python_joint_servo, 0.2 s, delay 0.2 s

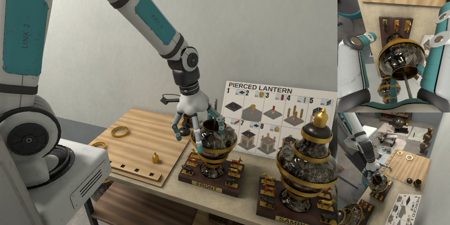R joints 33 13 126 -8 31 27, 436 -266 219, 12 -17 -98, 58 -79 20, 128, tips 0 -71 147, 113 -37 129, 44 58 146, -44 58 146, -113 -36 129. Torso joints 760. Base. Camera -187 -435 641, 80 36 -48, 38 -92 -5
arm.servo_j([0.575, 0.220, 2.197, -0.148, 0.539, 0.480])
arm.gripper.move(0.128)
arm.move_thumb(0.000, -0.071, 0.147)
arm.move_index(0.113, -0.037, 0.129)
arm.move_middle(0.044, 0.058, 0.146)
arm.move_ring(-0.044, 0.058, 0.146)
arm.move_little(-0.113, -0.036, 0.129)
torso.move(0.760)
base.move(0.000, 0.000, 0.000)

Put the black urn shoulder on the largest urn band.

arm.servo_j([0.574, 0.216, 2.206, -0.153, 0.531, 0.486])
arm.gripper.move(0.114)
arm.move_middle(0.007, 0.052, 0.142)
arm.move_ring(-0.007, 0.051, 0.142)
